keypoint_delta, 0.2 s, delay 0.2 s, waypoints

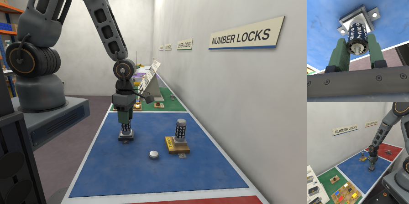R -97 250 525, 0 100 0, -22 0 -98, 34. Base. Camera 338, 2 32 95, 100 -5 0

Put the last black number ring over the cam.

R500501500502500512497500487
